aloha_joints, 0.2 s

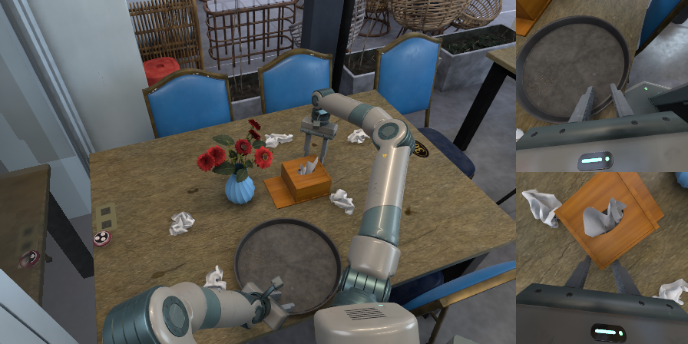R joints -4 113 -22 65 130 -84 59, 375 -795 65, -3 18 -98, 100 -4 -3, 52. L joints 138 -12 -123 130 140 5 158, 263 -215 37, -20 -57 -80, -94 34 -1, 40. Torso joints 463. Camera 128 227 1055, 30 -63 -72, -90 -43 -1
[2.412, -0.214, -2.145, 2.276, 2.450, 0.096, 2.760, 0.31, -0.071, 1.966, -0.385, 1.142, 2.273, -1.473, 1.032, 0.41, 0.463]

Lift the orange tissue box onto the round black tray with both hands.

[2.328, -0.145, -2.077, 2.184, 2.437, 0.055, 2.757, 0.31, 0.023, 1.988, -0.488, 1.242, 2.345, -1.472, 1.147, 0.41, 0.462]
